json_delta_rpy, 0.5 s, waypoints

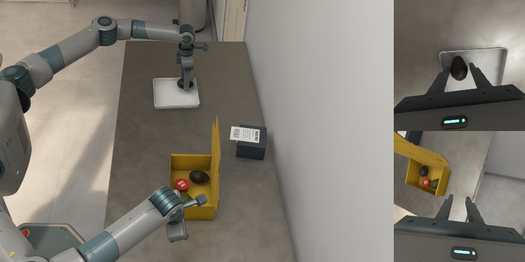R 672 -274 187, 18 37 -91, 17 -93 -34, 40. L 677 617 33, 0 0 -100, 17 -98 0, 64. Base. Camera 658 -1040 1316, 4 72 -69, 100 -1 4

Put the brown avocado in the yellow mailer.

{"right": {"position": {"x": 0.0, "y": -0.7, "z": 0.4}, "rotation": {"roll": -0.3, "pitch": 0.0, "yaw": 0.1}}, "left": {"position": {"x": -0.2, "y": -0.9, "z": -3.7}, "rotation": {"roll": 0.0, "pitch": -0.1, "yaw": 0.0}}, "base": {"forward": -0.5, "left": -0.4, "turn_left": 0.0}}
